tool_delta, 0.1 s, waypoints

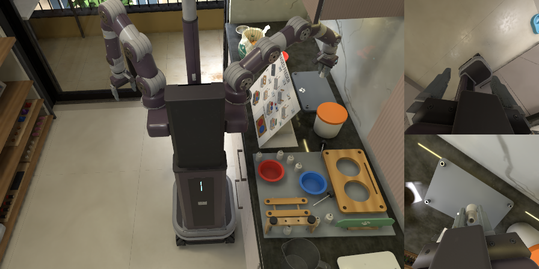R 607 1120 1348, 9 99 9, 69 1 -73, 27. L -441 1116 1225, 0 100 0, 74 0 67, 94. Base. Camera 1260, -3 77 64, 100 4 0

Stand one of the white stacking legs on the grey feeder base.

R490531507498499505473 L500500500 B501500500
